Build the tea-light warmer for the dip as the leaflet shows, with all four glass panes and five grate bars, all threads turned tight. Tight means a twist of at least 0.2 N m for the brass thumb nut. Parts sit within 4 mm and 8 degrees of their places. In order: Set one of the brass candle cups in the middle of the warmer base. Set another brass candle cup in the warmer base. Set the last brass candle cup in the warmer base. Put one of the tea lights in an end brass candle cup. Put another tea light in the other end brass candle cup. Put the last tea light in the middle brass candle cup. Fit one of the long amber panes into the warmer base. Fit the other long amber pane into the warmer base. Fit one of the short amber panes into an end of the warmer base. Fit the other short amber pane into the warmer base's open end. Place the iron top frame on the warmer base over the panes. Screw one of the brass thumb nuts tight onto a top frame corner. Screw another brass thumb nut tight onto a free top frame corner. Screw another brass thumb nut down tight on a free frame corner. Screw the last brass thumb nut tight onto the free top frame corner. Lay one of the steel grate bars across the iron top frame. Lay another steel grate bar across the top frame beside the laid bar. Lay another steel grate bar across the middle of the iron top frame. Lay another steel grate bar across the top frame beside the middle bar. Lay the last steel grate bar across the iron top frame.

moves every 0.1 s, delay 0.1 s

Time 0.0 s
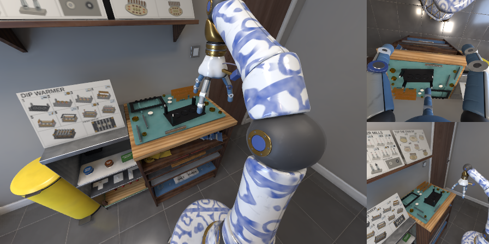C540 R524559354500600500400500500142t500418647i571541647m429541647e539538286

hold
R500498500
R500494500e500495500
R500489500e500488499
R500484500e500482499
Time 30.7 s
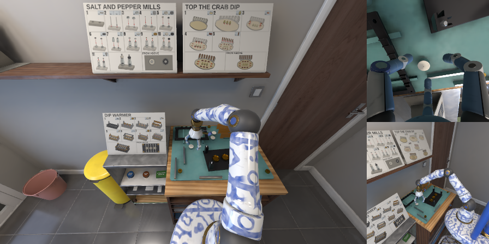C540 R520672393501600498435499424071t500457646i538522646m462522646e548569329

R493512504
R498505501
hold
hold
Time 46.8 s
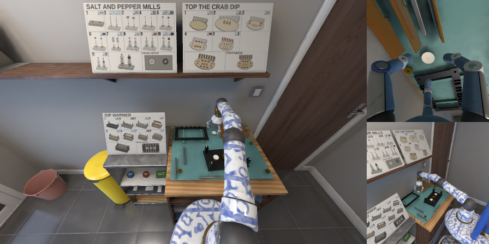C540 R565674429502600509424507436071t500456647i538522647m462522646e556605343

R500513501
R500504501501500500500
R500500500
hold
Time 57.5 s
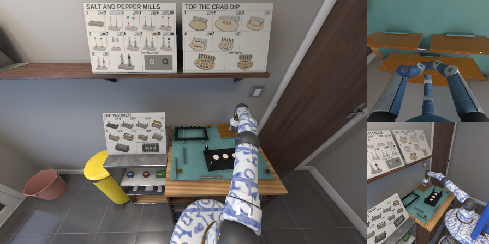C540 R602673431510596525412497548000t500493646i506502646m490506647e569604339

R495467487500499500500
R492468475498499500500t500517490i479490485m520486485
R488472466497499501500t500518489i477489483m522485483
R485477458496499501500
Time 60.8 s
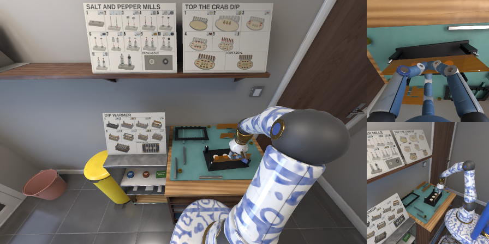C540 R574654354506600505415502553000t500494646i506502646m492506646e553541289

R500502500500500501500
R500503500
R500503500
R501504500
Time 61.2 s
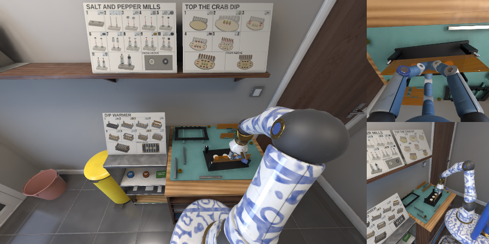C540 R574655354505600505415501553000t500494646i506502646m492506646e554541290

R502505500
R501506500501501498500
R499506500501500497500
R498508500
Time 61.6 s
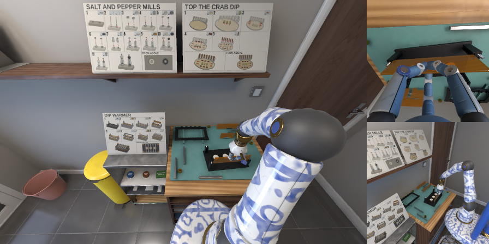C540 R574658354506600506416502553000t500494646i506502646m492506646e554541291

R499512500500500499500
R500516500
R499519499500500499500
R499519500
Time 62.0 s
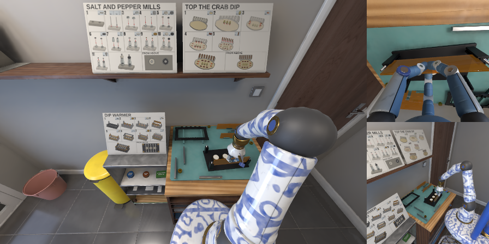C540 R574664354508600506415504553000t500494646i506502646m492506646e555543294

R499517500
R500513500
R500509499
R500504500
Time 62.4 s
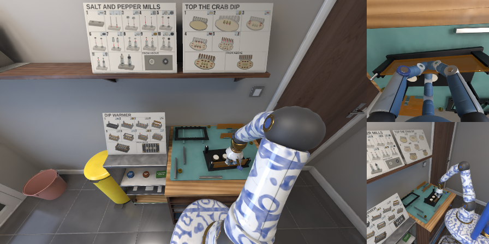C540 R574670354508599506415504553000t500494646i506502646m492506646e556545299

R500501500
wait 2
Rt500510495i488494493m512492493
Rt500499500i499500500m501500500
Ri501500500m499500500
Rt500499500i501501500m499501500
Rt500499499i501501499m499500499
Rt500498499i502502499m498501499
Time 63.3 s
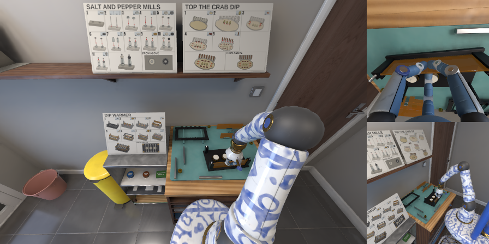C540 R574671354508599506415504553004t500491647i509502646m490508647e557546300

Rt500491500i507505500m492503500
R500500500t500490501i509508501m490504500
Rt500492500m493503500
Rt500496500m498500500
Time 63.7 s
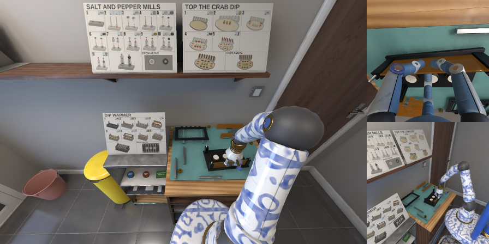C540 R574671354508599506415504553023t500481647i516509646m482511646e557546300

hold
hold
R500494500
R500483500
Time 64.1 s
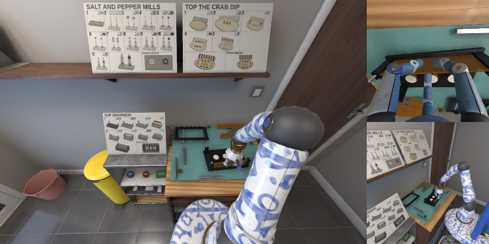C540 R574671354508599506415504553025t500480647i518510647m482510646e557546300

R502474507501500500500
R506470520502500499500
R510475534504499499500
R513487545506498499500
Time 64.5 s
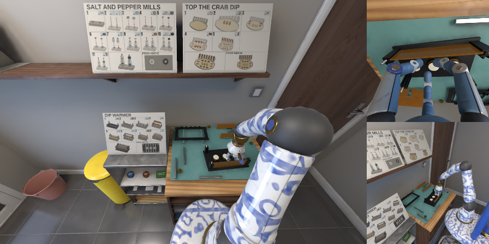C540 R575660360509599509415503553025t500480647i518510647m482510646e555543296

R515497551507498499500
R516503553508498498500
R516505554508498498500
R516506554508498498500
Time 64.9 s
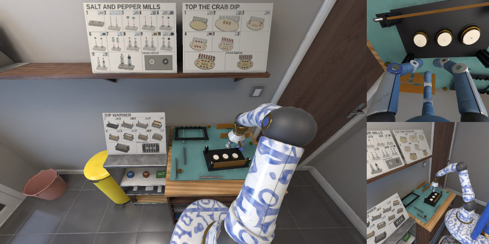C540 R583659384511598519414500551025t500480647i518510647m482510646e561551307

R516506555509499498500
R516506555509499497500
R517506555509498497500
R517507554509498497500
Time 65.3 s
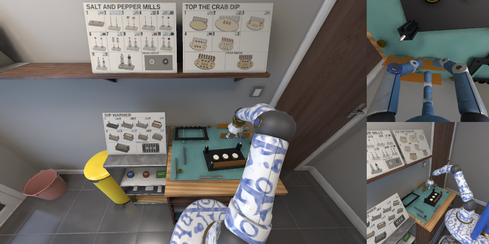C540 R589661405513595528413497549025t500480647i518510647m482510646e564560317

R516507554509498498500
R516506555508498498500
R516506554508499497500
R516507553509499497500
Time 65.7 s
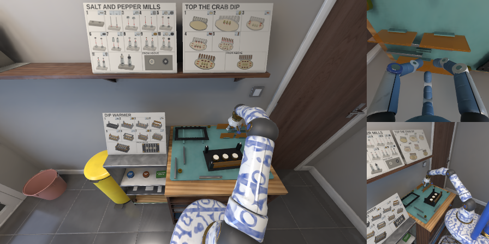C540 R596664428514591538411495546025t500480647i518510647m482510646e568576328

R512510543508499497500
R509514529506499498500
R505512516
R502507507
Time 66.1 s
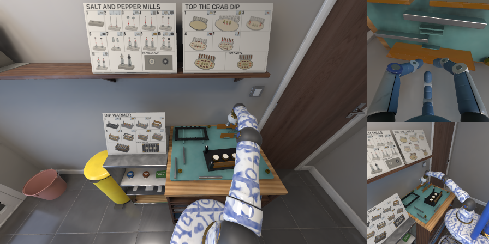C540 R601668444516588545410493544025t500480647i518510647m482510646e568598338

R501502502
hold
hold
hold
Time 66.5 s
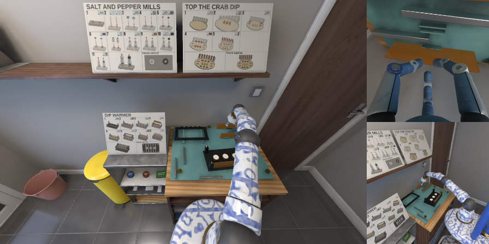C540 R602669445516587546410493544025t500480647i518510647m482510646e568601339

R500506501501500500500
R501512501502501500500
R501515501
R501513500
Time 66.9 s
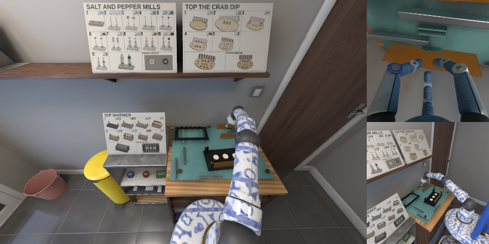C540 R602672445517586548411493545025t500480647i518510647m482510646e568602339

R500508500
hold
hold
hold
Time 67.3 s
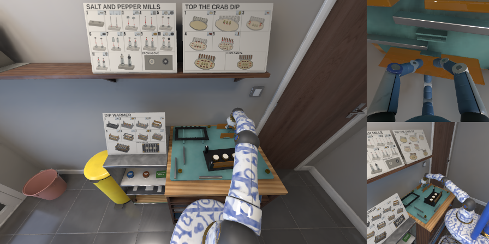C540 R602675445517586548411493545025t500480647i518510647m482510646e569603339

Rt500505500i495497500m504498500
hold
Rt500505500i495497500m504498500
Rt500505500i495497500m504498500
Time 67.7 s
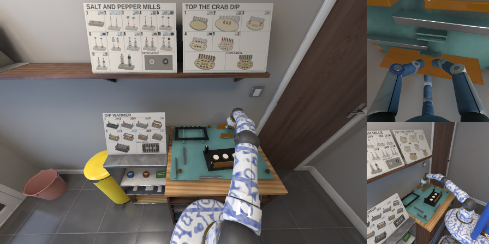C540 R602675445517586548411493545016t500485647i515508647m485508646e569603339

Rt500505500i494497499m504498500
Rt500505500i494497499m502499500
Rt500505500i493498499m500500499
Rt500506499i494498499m500500499
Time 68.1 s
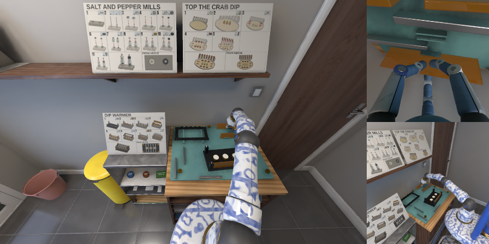C540 R602675445517586548411493545010t500489647i512505647m486508647e569603339

Rt500506499i494498499
Rt500502499i497500499m503499499
Rt500507496i489495494m512493494
Rt500514491i481491486m521488487
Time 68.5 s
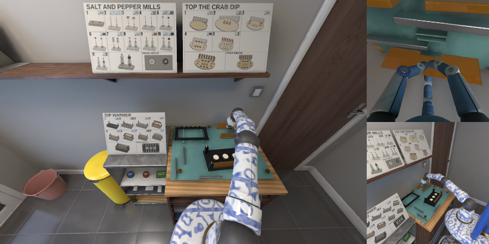C540 R602675445517586548411493545007t500493647i509503647m484509648e569603339

Rt500519488i475488481m526485482
Rm525485483
Rt500517489i478489483
hold
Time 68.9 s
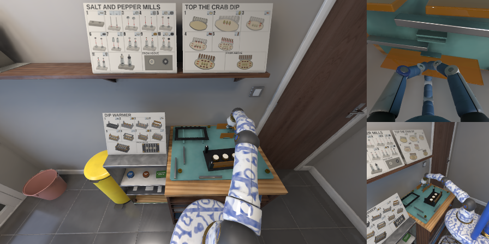C540 R602675445517587547411493545002t500494646i507502645m487508646e569603339

R499494502
R499485502
R496477496500499500500
R490474484498498500500
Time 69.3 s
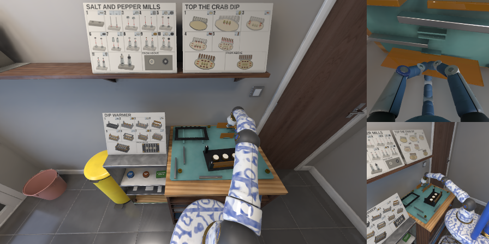C540 R601670444517587547411493545000t500494645i506503645m490506645e568599338

R484475470495498500500m520488486
R480476459493498500500t500515491i480490486m516488488
R478479455492498501500t500517490i478489484m518487487
R477480455492498501500
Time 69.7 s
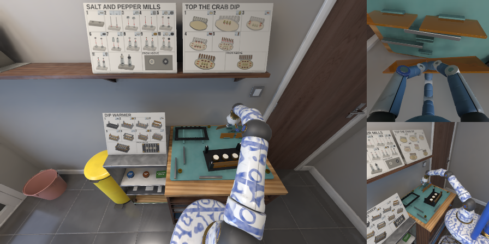C540 R595662431516590541410496543000t500494645i506502645m491507645e567582332

R477480455491498501500
R477480455491498501500e493465473
R477480455491498501500m519487486
R478480455491498501500
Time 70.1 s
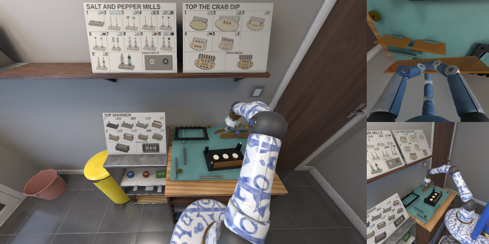C540 R585654412514594532409500541000t500494646i506502645m491507645e563564321

R477482456491498501500
R478486458492498502500
R481493462492498502500
R484501466493498501500
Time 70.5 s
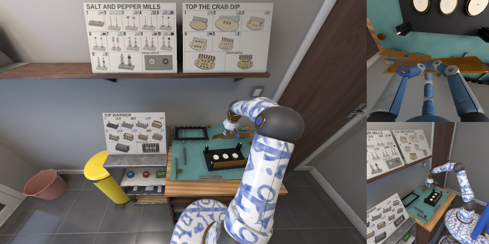C540 R575648392512597521407503538000t500495646i506502645m491507645e557550307

R487509476495499501500
R492515486
R497514495498500500500
hold
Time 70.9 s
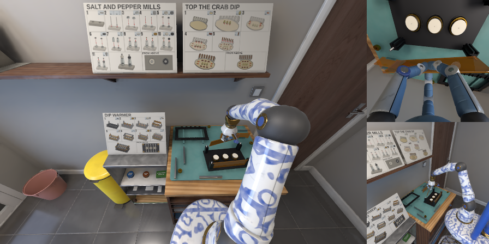C540 R571652385511598517407504537000t500495646i506502645m491507645e556549305

hold
R500499499
hold
R500500500498502501500
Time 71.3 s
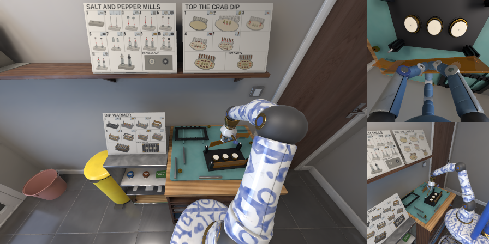C540 R571653385511598517407505536000t500495646i506502645m491507645e556549306

R500499500496505501500
R500499500494508500500
R499500499492511499500
R499501500491511499500
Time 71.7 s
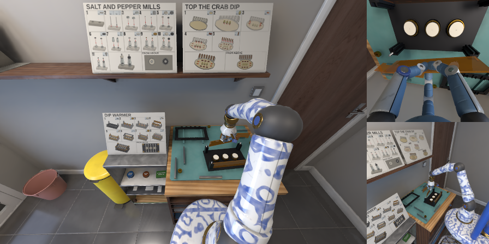C540 R571653385512599507412508546000t500495646i506502645m491507645e556552310

R499502501492510500500
R500502500495507500500
hold
hold
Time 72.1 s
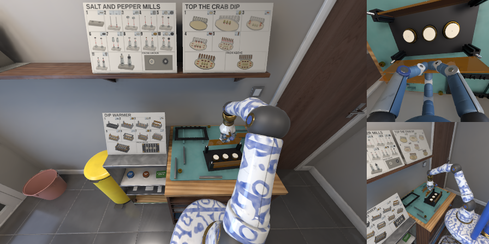C540 R571654385513599498417512554000t500495646i506502645m491507645e555554314

hold
hold
R500500500500500499500
R500500500499501499500
R500502500
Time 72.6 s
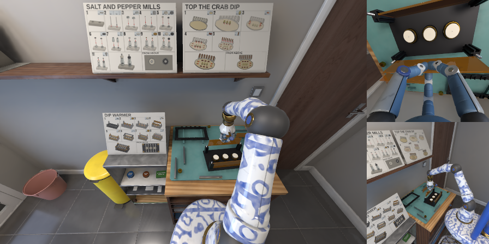C540 R571654385513599498417512554000t500495646i506502645m491507645e555555314

R500504500
R501504500
R502504500
R501506500500500498500
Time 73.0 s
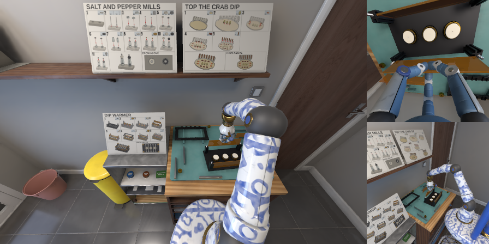C540 R571656385514599497417513555000t500495646i506502645m491507645e555555315

R499507500501500497500
R498509500
R499511499500500499500
R499515500
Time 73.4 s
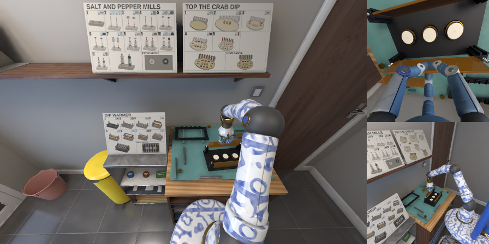C540 R571659385516599498418515555000t500495646i506502645m491507645e554556316

R499519500
R499520500
R500517500501500499500
R500513499
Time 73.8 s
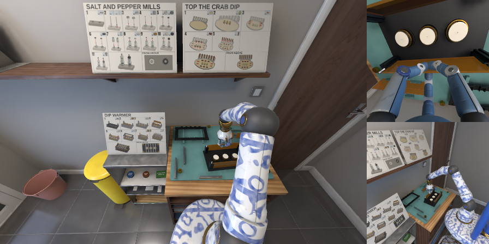C540 R570667385517599497418515555000t500495646i506502645m491507645e554559319

R500509499
R500504500
hold
hold
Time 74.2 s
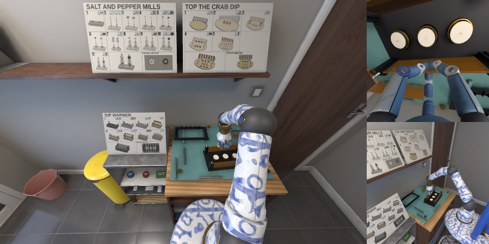C540 R571671385518598498418516555000t500495646i506502645m491507645e554561321

Rt500513492i483491488m514490490
R500500500t500504498i494497497m505496498
Rt500499500i501500500m499500500
Rt500499500i501501500m499501500
Rt500499499i501501499m499501499
Rt500498499i501501499m499501499
Rt500493500i505503500m495502500
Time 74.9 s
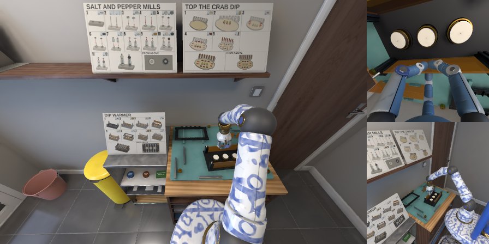C540 R571671385517598498418516555005t500492646i509503645m489508645e554561321

Rt500490501i507505501m490504501
Ri506505501m492503502
Ri504504501m496501502
R500498500t500498500m500499501
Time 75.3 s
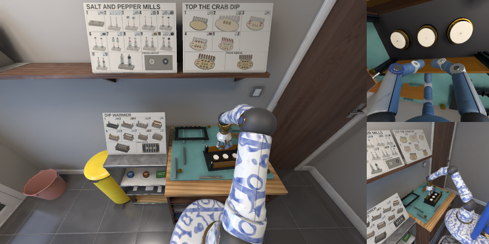C540 R571671385517598498418516555021t500482646i515508646m481512646e554561321

R500490500m503498500
R501480501
R505472510500499502500
R511472521500499504500
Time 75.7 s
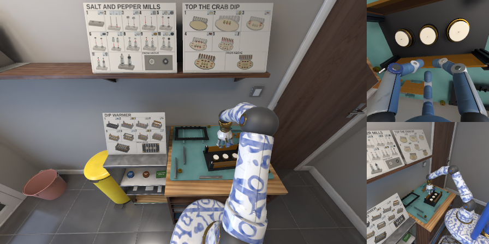C540 R571665385517598498418515554021t500481646i516509647m483510646e554559319

R519482533500499505500
R523493541501498506500
R525503546501497507500
R525508545502497507500
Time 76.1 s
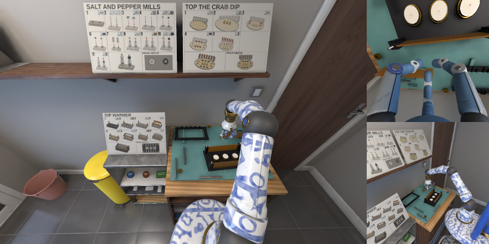C540 R580659402508600499415507552021t500481646i516509647m484510646e562571327

R522513541502498506500
R519517535502499505500
R513521523
R507521512501499501500
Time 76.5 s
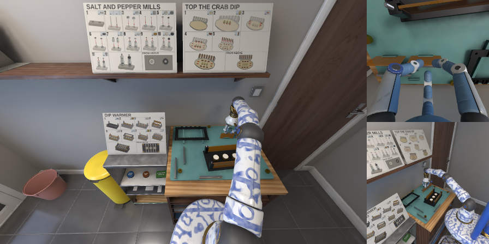C540 R587665416500600500414500550021t500481646i516509647m484510646e566595338

R502512505
hold
hold
R501500500
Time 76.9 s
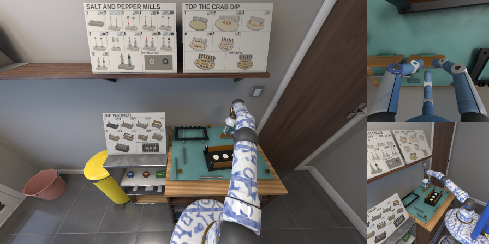C540 R588668418500600501413500550021t500481646i516509647m484510646e566599339

hold
R500501500
R501505501
R502511501501500500500
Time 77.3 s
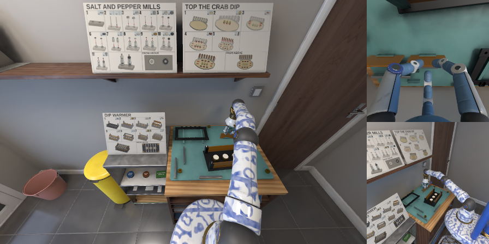C540 R588669418500600501413500550021t500481646i516509647m484510646e566600339

R501514501
R500513500
R500508500
R500503500
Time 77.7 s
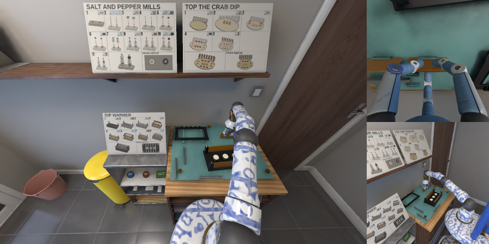C540 R589674418500600501413499550021t500481646i516509647m484510646e566601339

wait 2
Rt500502500i498499500m502499500
Rt500504500i496498500m504498500
Rt500504500
Rt500504500i496498500m504498500
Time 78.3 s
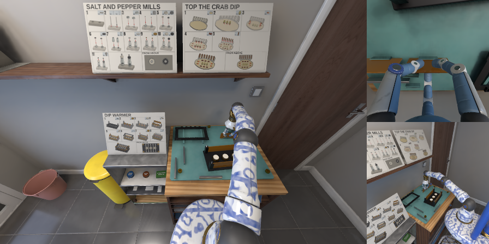C540 R589675418500600502413499550018t500483646i515508647m485509646e567601339

Rt500504500i496497500m504498500
Rt500504500i496497500m504498500
Rt500504500i495497500m504497500
Rt500505500i495498500m500499500
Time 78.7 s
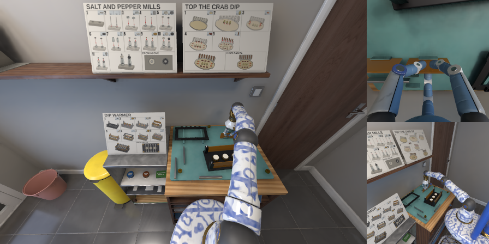C540 R589675418500600502413499550008t500488646i511506647m489507647e567601339

Rt500499500i494498500
Rt500503498i495498497m506496497
Rt500509495i487493491m517491491
Rt500517490i479489483m524487484
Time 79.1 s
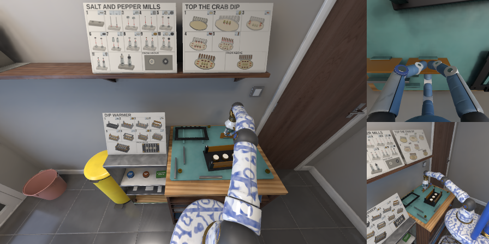C540 R589674418500600502413499550004t500490646i507503648m489506647e567601339

Rt500518489i477488482m525486482
Rt500517490
R500498500
R500490500
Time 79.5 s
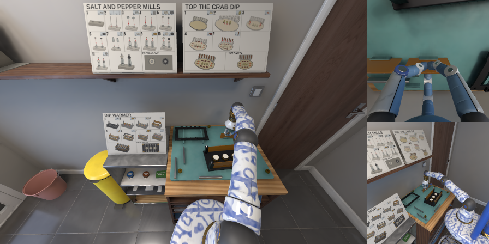C540 R589675418500600502413499550000t500492645i506502645m491505646e567601339

R499481499500501500500
R494474493500506500500
R488473486500511501500
R483476480500515501500
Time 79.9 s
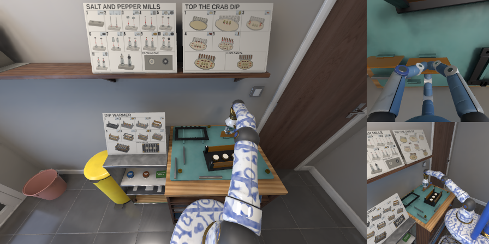C540 R587666416500600502416499555000t500493645i506502645m491505646e566590336

R481482478500517501500
R480487477500519501500
R480489477500519501500
R479489477500519501500
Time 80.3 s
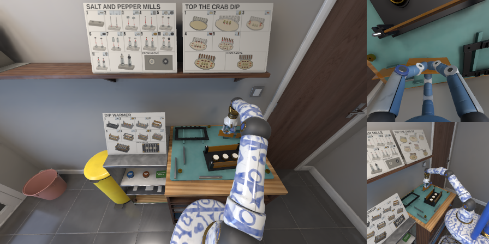C540 R580660408500600503430498572000t500493645i506502645m491505646e564576330

R480490478500518501500
R480490478500518501500
R480490477500518501500
R480490477500518501500
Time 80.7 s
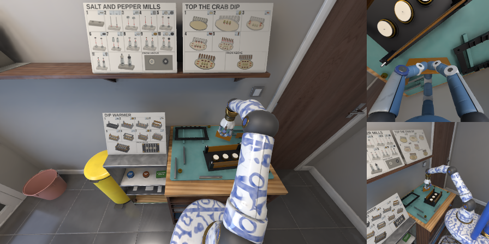C540 R571656399500600504452497588000t500493645i506502645m491505646e558563322

R480490478500518501500
R480490478500519502500
R480490478500519502500
R480490478500518501500
